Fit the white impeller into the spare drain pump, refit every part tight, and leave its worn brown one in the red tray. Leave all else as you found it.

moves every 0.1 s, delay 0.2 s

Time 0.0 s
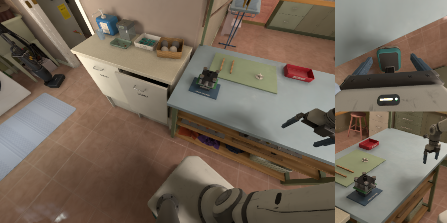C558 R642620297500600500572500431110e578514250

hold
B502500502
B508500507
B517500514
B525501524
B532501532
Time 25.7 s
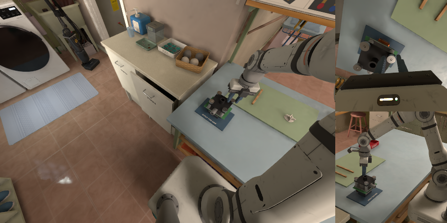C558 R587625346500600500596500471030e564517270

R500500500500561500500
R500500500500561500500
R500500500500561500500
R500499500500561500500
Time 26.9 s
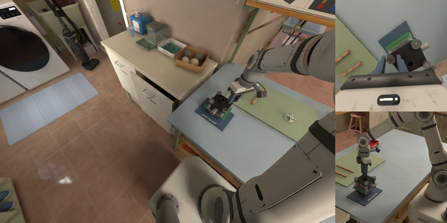C558 R587625346500600500402500481030e565518270

hold
R500500500500496500500
R500500500500476500500
R500500500500453500500
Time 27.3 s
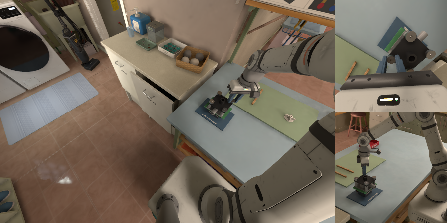C558 R587625346500600500400500501023e565518270

R500500500500441500500
R500500500500439500500
R499500500500439500500
R499500500500439500500
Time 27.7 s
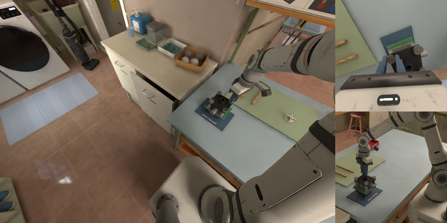C558 R587625346500600500421500439023e565518270

R499500500500439500500
R499500500500439501500
R499500500500440501500
R499500499500440501500
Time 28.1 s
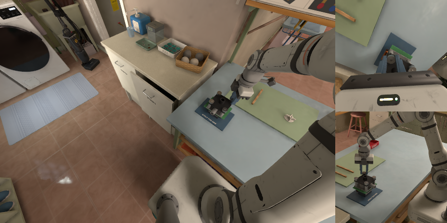C558 R587625346501600500497500400023e564518270

R499500499500439501500
R499500499500439501500
R499500499500439501500
R499500499500439501500
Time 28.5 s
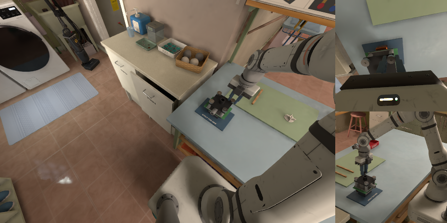C558 R587624346500600500575500434023e564518270

R499500499500439501500
R500499499500439501500
R500499499500439501500
R500499499500439500500
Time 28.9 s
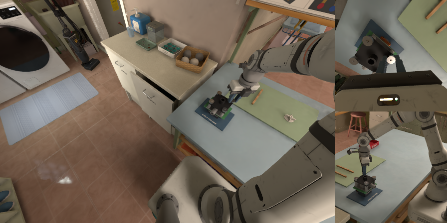C558 R587624346500600500599500517023e564517270

R500499499500439500500
R500499499500439500500
R500498499500440500500
R500498499500440500500
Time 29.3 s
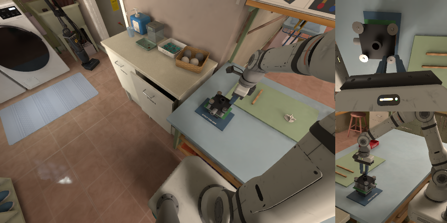C558 R587624346500600500550500587023e564517270

R500498499500439500500
R500498499500439500500
R500498499500439500500
R500498500500443500500
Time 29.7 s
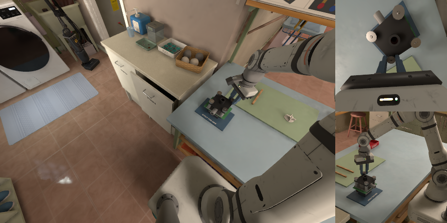C558 R587624346500600500465500594023e564517270

R500497500500463500500
hold
hold
R500498500500500500500
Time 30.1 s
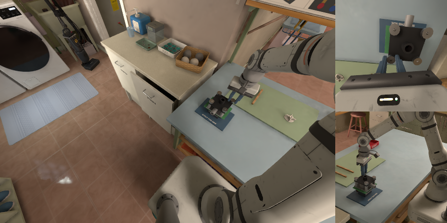C558 R587624346500600500415500553023e564517270

R500498500500500500510
R500499500500500500508
R500500500500503500500
R500501499500524500500
R500501499500547500500
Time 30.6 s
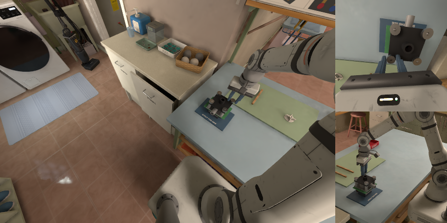C558 R587624346500600500415500553031e564518270

R500500500500558500500
R500500500500560500500
R500500500500561500500
R500500500499561500500
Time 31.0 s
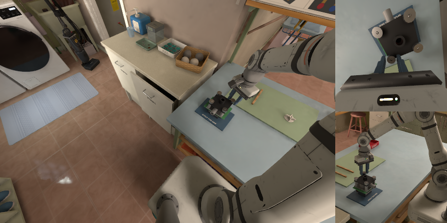C558 R587624346500600500465500594031e564517270

R500500500499561500500
R500500500500561500500
R499500499500561500500
R499499499500561500500
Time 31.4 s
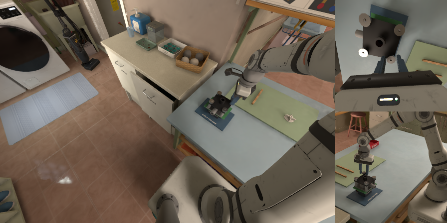C558 R587624346500600500541500591031e565518270

R500500500500561500500
R500500500500561500500
R500500500499561500500
R500500500499561500500
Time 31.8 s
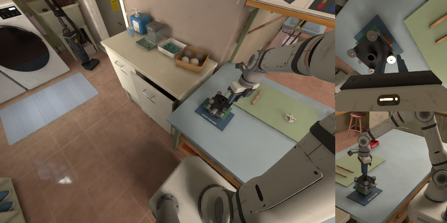C558 R587624346500600501599500515031e564517270

R500500500500561500500
R500499500500561500500
R500499500500561500500
R500500500500561500500
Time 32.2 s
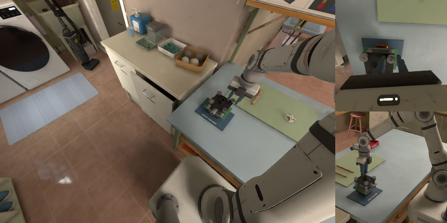C558 R587624346500600500574500433031e564517270

R500500500500561500500
R500500500500561500500
R500500500500561500500
R500500500500561500500
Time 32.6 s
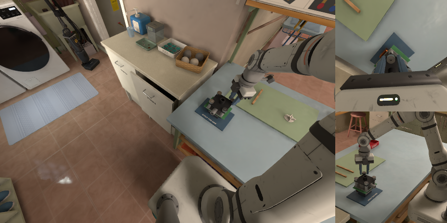C558 R587624346500600500495500400031e564517270

R500499499500561500500
R500500500500561500500
R500500500499562500500
R500500500499557500489
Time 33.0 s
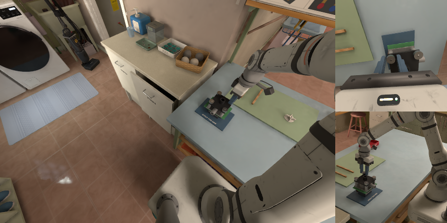C558 R587624346500600500419500441031e564517270

R500500500500536500500
hold
hold
R500499500500495499500
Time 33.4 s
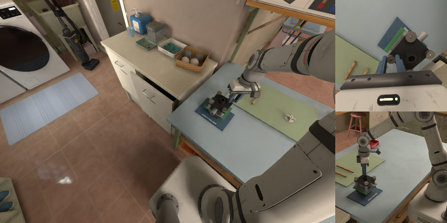C558 R587625346500600500400500500024e565518270

R500499500500475500500
R500499500500453500500
R500499500500442500500
R500499500500440500500
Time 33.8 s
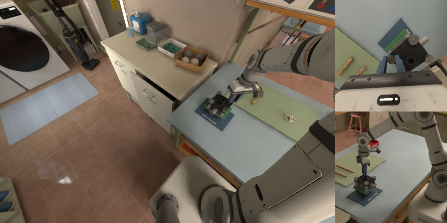C558 R587625346500600500402500478023e565518270

R500499500500439500500
R499499500500439501500
R499499500500439501500
R499499500500439500500
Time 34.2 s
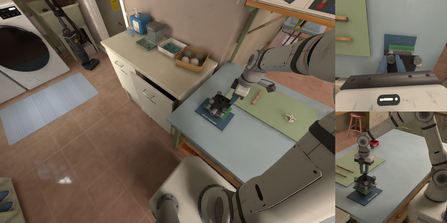C558 R587624346500600500454500411023e564518270

R499499499500439500500
R499499499500439501500
R499499499500439501500
R499499499500439501500
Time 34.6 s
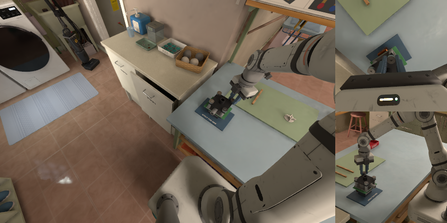C558 R587624346501600500540500408023e564517270

R499499499500440500500
R499499499500440500500
R500499499500439501500
R500499499500439501500
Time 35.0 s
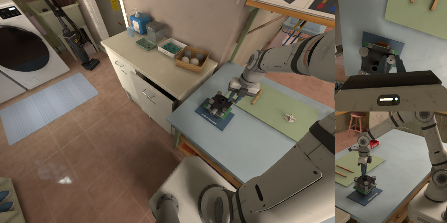C558 R587624346500600500596500472023e564517270

R500498499500439500500
R500498499500439500500
R500498499500439500500
R500498499500439500500
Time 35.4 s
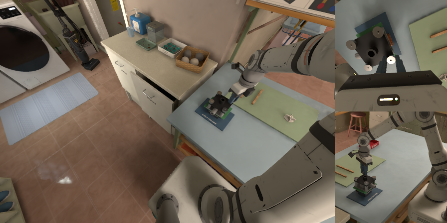C558 R587624346500600500582500557023e564517270

R500498499500439500500
R500497499500439500500
R500497499500439500500
R500497499500439500500
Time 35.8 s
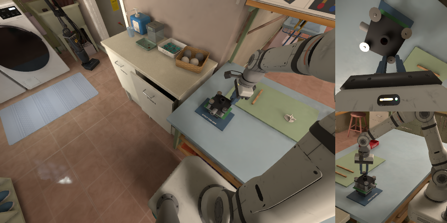C558 R587624346500600500508500600023e564517270

R500497499500439500500
R500497500500444500500
R500497500500464500500
R500497500500486500500
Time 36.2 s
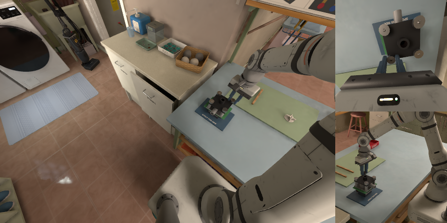C558 R587624346500600500436500577023e564517270

hold
hold
R500498500500500500510
R500499500500503500507
R500499500500524500500
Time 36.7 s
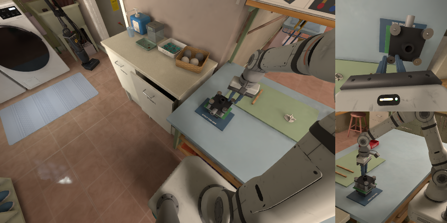C558 R587624346500600500415500552023e564517270

R500500499500547500500
R500501499500558500500
R500501499500560500500
R499500500499561500500
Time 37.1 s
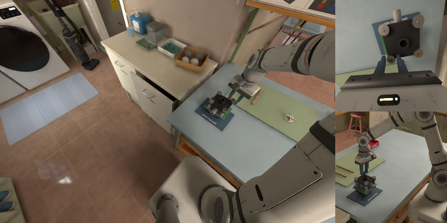C558 R587624346500600500446500584030e564517270

R500500500499561500500
R500500500500561500500
R500500500500561500500
R500499500500561500500
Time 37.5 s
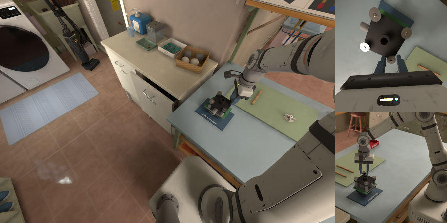C558 R587624346500600500520500598030e564518270

R500500500500561500500
R500500500500561500500
R500500499500561500500
R500500500500561500500
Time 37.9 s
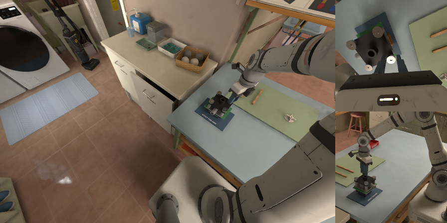C558 R587624346500600500593500537030e564517270

R500500500500561500500
R500499500500561500500
R500499500499561500500
R500500500500561500500
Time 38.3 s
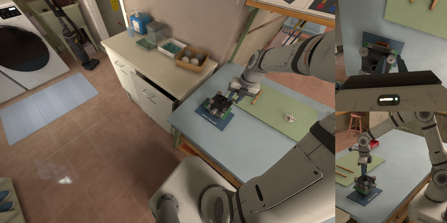C558 R587624346500600501587500451030e564517270

R500500500500561500500
R499500499500562500500
R500500500500562500500
R500500500500561500500
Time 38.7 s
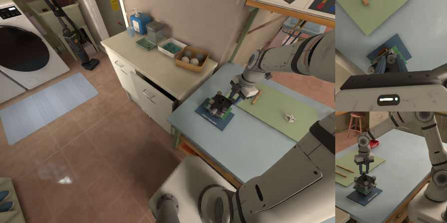C558 R587624346500600500517500401030e564517270

R500499500500561500500
R500499500500561500500
R500500500500561500500
R500500500500561500500
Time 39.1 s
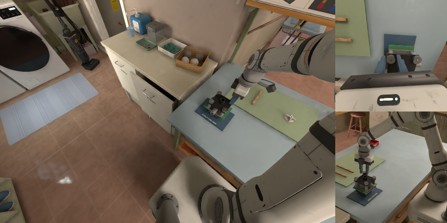C558 R587624346500600500434500425030e564517270

R500500500500557500490
R500500500500536500500
hold
hold
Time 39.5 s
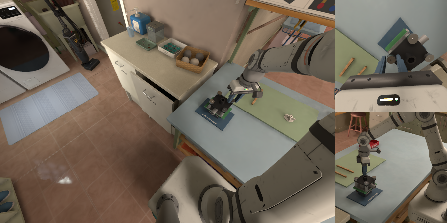C558 R587624346500600500400500498025e564517270

R500500500500495500500
R500500500500475500500
R500500500500453500500
R500500500500442500500
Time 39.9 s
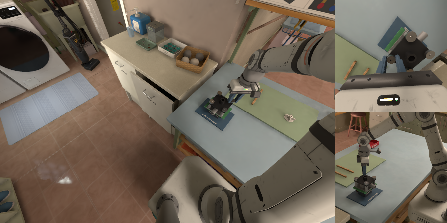C558 R587624346500600500400500496024e565517270

R500500500500440500500
R500500500500439500500
R500500500500439500500
R500500499500439500500
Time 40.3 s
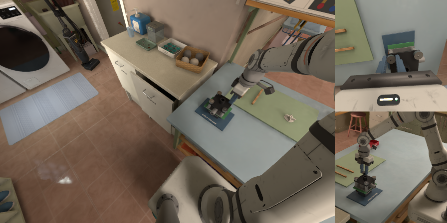C558 R587624346500600500435500424024e564518270

R500500499500439500500
R500500500500439500500
R500500500500439500500
R500500500500439500500
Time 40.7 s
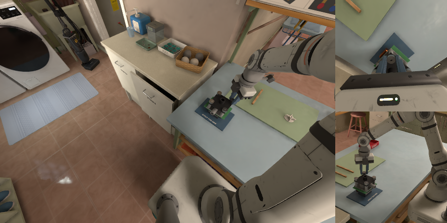C558 R587624346500600500519500402024e564517270

R500500500500439501500
R500499500500439500500
R500499500500440500500
R499499499500440500500
